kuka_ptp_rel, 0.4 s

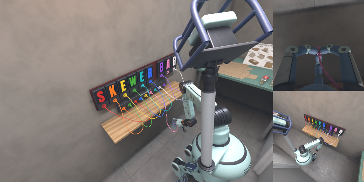R joints 30 77 119 -30 -72 -61, 358 -145 529, 73 5 -68, 38 80 47, 6, tips 0 -10 131, 10 6 132, -9 6 132. Torso joints 196. Base. Camera -203 681 1661, 68 -47 -56, -62 -78 -10

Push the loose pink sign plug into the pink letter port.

PTP_REL {A1 6.59, A2 -5.22, A3 7.43, A4 -5.77, A5 -6.58, A6 -17.96}
GRIP(15.2)
SET_thumb({thumb_x 0.0, thumb_y 2.4, thumb_z 0.7})
SET_index({index_x -0.3, index_y -2.5, index_z -1.9})
SET_middle({middle_x 0.7, middle_y -3.0, middle_z -1.7})
